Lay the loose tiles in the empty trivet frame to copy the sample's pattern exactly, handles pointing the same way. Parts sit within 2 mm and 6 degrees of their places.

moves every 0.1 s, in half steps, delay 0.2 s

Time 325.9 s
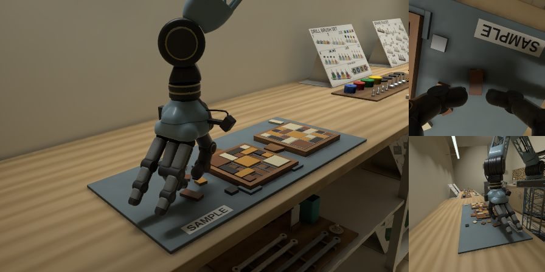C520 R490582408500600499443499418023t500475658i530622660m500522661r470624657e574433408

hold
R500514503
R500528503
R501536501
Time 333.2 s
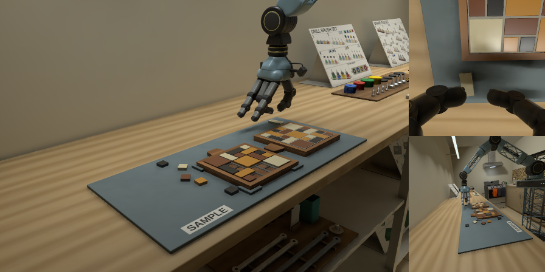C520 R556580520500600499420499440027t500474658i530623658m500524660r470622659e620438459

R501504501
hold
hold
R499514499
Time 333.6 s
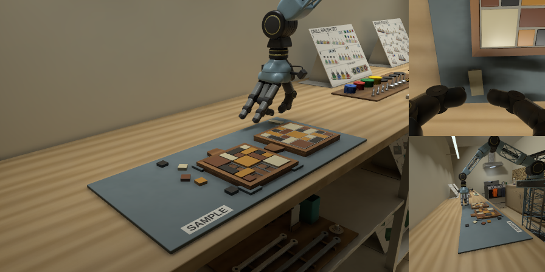C520 R557582522500600499420499440027t500474658i530623658m500524660r470622659e620439459

R497528500
R499536501500502500500
R499528501
R501516499
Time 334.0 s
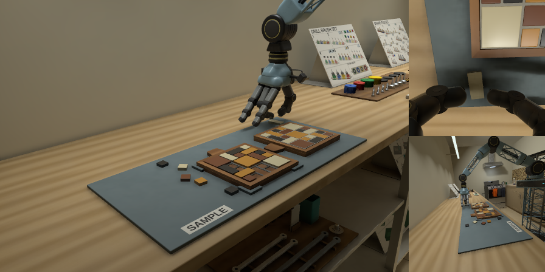C520 R557586522500600499420499440027t500474658i530623658m500524660r470622659e619441461

R500508500
hold
R500500500
hold
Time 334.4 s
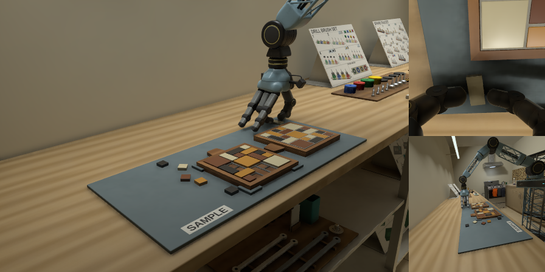C520 R557589522500600499420499440027t500474658i530623658m500524660r470622659e618443461

hold
Rt500502500m500498500r500503497
Rt500505500m500494500
hold
Rt500504500m500494500
Rt500503500m500494500
Rt500498499m500499499
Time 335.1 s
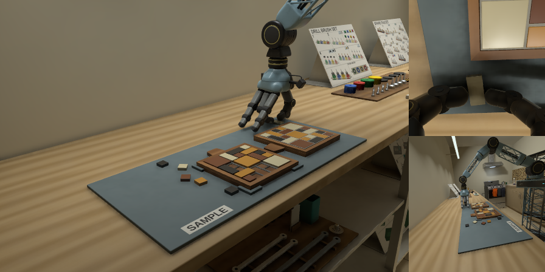C520 R557589522500600499420499440018t500478658i530623658m500519661r470621660e618443461

Rt500500499i500499500m500498498r500502498
Ri500498502r500500499
Rt500502499i500498502m500497499r500499500
R500488500t500502500
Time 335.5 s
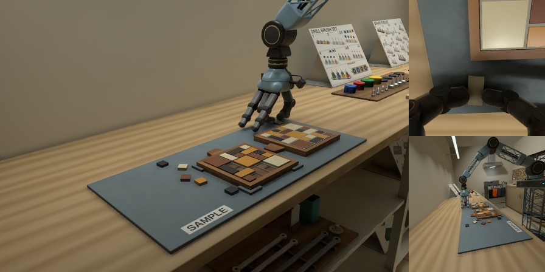C520 R557589522500600499420499440015t500478658i530622660m500516659r470620661e618443461

R500472497i500499500r500502498
R495452483i500499500
R489444464500498500500
R479454431i500497502
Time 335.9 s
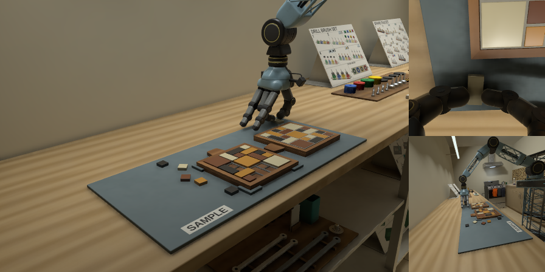C520 R557585522499600500420499440014t500478658i530619662m500516660r470615665e619439459

R472472405500496500500
R467490390
R465496389
R465500389499498499500
